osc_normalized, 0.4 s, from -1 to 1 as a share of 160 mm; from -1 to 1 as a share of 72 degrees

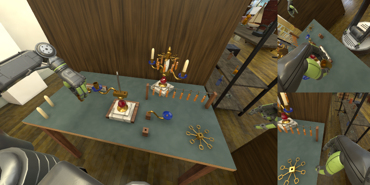R 519 -302 202, 0 50 -87, 100 0 0, 34, tips 15 13 124, 16 80 126, 6 43 74, -10 40 66, -21 39 59. L 329 463 205, 1 1 -100, -3 100 1, 21, tips 15 -29 124, 24 -66 125, 6 -65 125, -10 -42 56, -22 -42 51. Base. Head 24 42. Camera 97 35 573, 68 30 -67, 41 -91 0

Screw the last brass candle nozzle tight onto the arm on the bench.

[-0.002, -0.002, 0.000, 0.000, 0.000, 0.000, 0.29, 0.000, 0.000, 0.000, 0.000, 0.000, 0.000, 0.000, 0.000, 0.000, 0.000, 0.000, 0.000, 0.000, 0.000, 0.000, 0.082, -0.557, 0.205, 0.000, -0.011, 0.191, 0.87, 0.000, 0.000, 0.000, 0.000, 0.000, 0.000, 0.000, 0.000, 0.000, 0.000, 0.000, 0.000, 0.000, 0.000, 0.000, 0.000, 0.000, 0.000, 0.000, 0.000]
